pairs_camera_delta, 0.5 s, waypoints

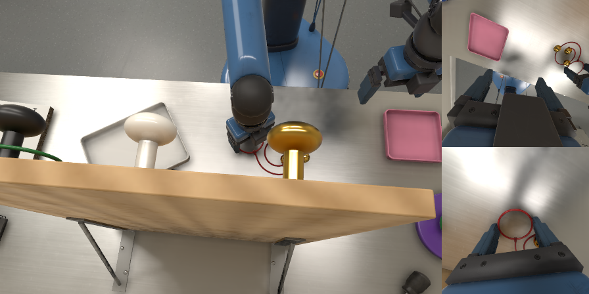R 70 -21 801, 6 31 95, 87 -49 10, 71. L 325 -106 632, 7 31 95, -99 13 3, 94. Camera 769, -7 -31 -95

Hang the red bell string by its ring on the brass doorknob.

R: position x=-1 y=-13 z=-49 rotation rx=-5.4 ry=-3.3 rz=-7.1 grip=-10 | L: position x=+0 y=+1 z=+0
